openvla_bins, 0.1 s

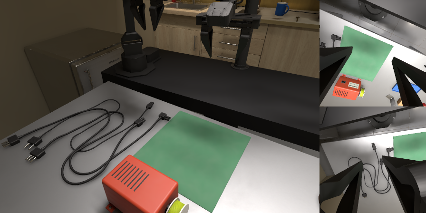R -33 -245 642, 7 80 60, 87 25 -43, 33. L 173 -140 570, 5 83 56, 88 22 -41, 66. Camera 1304, -4 -81 -58

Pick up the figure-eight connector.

127 136 134 127 128 128 128 128 128 128 128 128 128 255
